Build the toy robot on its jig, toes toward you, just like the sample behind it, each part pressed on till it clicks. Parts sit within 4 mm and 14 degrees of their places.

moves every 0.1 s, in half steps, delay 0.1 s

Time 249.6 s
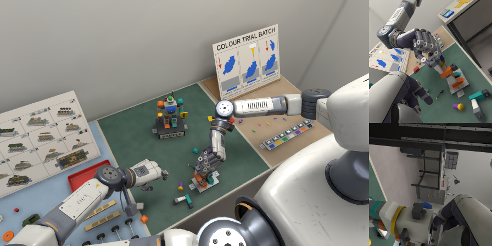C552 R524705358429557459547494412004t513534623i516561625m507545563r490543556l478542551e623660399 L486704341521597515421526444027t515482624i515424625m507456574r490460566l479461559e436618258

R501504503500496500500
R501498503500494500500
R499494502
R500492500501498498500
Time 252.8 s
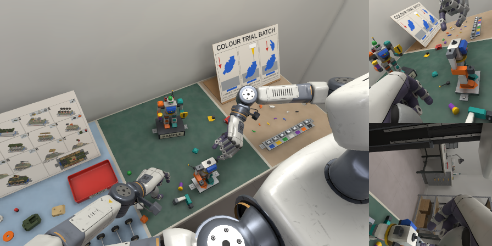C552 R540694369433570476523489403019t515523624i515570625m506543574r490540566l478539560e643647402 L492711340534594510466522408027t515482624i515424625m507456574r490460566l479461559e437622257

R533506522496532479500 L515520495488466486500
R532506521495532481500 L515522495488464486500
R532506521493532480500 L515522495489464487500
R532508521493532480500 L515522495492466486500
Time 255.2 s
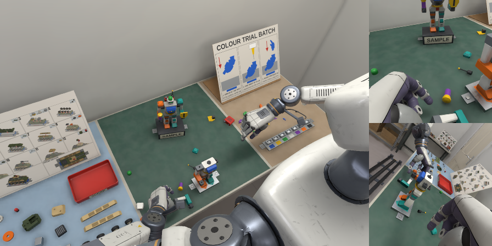C552 R572704392476597489413474459019t515523624i515570625m506543574r490540566l478539560e675632388 L501729337550583524543500410027t515482624i515424625m507456574r490460566l479461559e440640258

L500540500t500495500i500504500
L502534501t500496500i500504500
L500522500t500496500i500504500
L500514500500500500500t500496500i500504500
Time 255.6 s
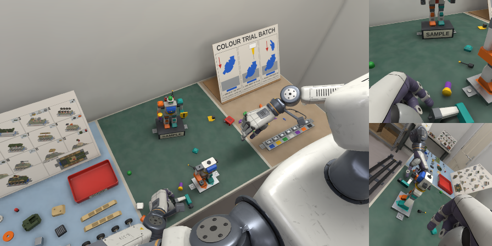C552 R572704392476597489413474459019t515523624i515570625m506543574r490540566l478539560e675632388 L502736337551583524543500410019t515477624i515429625m507456574r490460566l479461559e441645260

L500508500t500496500i500504500
Lt500495500i500504500
Lt500495500i500504500
Lt499495500i500504500
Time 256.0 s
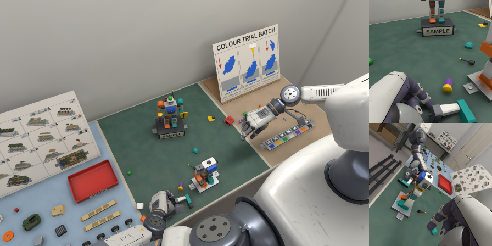C552 R573704392476597489413474459019t515523624i515570625m506543574r490540566l478539560e675632388 L501738337551583524543500410012t516472625i515434625m507456574r490460566l479461559e442646260

Lt499495500i500504500
Lt499495500i500504500
Lt500498499i500501500
Lt500493497i501506498m500500499r500500499l500500499
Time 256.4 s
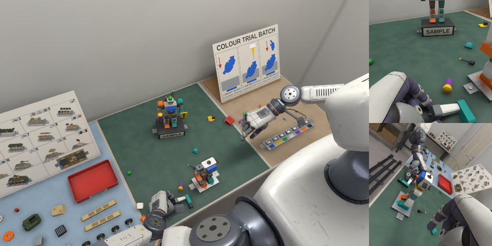C552 R573704392476597489413474459019t515523624i515570625m506543574r490540566l478539560e675632388 L501738337551583524543500410006t515468625i515437626m507456574r490460566l479461559e441646260

Lt501488496i502511496m500500497r500500497l500500497
Lt501490497i502510497
Lt501495499i501505499m500500497r500500497
L500492500t500495499m500500497r500500497l500500498
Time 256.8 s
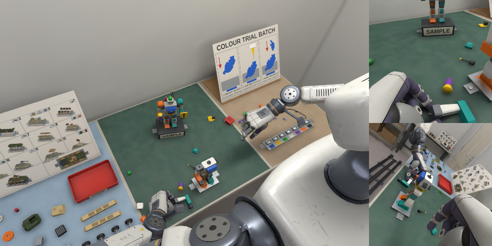C552 R572704392476597489413474459019t515523624i515570625m506543574r490540566l478539560e675632388 L501738337550583524543500410004t515467624i516438625m507456571r490460563l479460557e441646260

L500480500m500500497l500499498
L500466500500504500500m500500497r500500497l500499498
L499454502500510500500e489462496
L495456504500520500500t501494498m500500497r500499498l500499498
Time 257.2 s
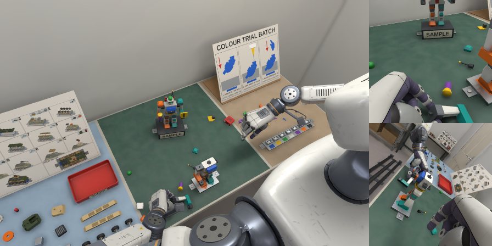C552 R572704392476597489413474459019t515523624i515570625m506543574r490540566l478539560e675632388 L501734337551583524542500409005t515467624i516438625m507456568r490460560l479460555e441644259

L494470506500530500500
L493486508500536500500r499499499
L492494509500540500500r499499499
L492498509498540499500
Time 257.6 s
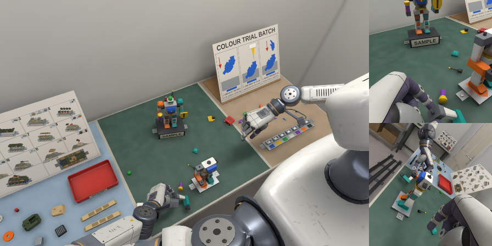C552 R573704392476597489413474459019t515523624i515570625m506543574r490540566l478539560e675632388 L500727338554583514524500403005t515467624i516438625m507456565r490459558l478459553e439636259

L491500511498538499500r500499500
L491502511500538500500
L492504509500540500500
L492504509500540500500
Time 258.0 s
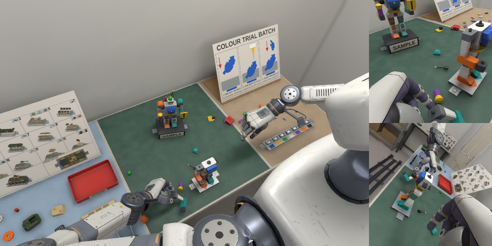C552 R573704392476597489413474459019t515523624i515570625m506543574r490540566l478539560e675632388 L499727339556583497495500400005t515467624i516438625m507456565r490458558l478459553e437634265

L494506510500538500500e502510536
L493506512500538500500e503512534
L494508510500540500500
L494508510500540500500
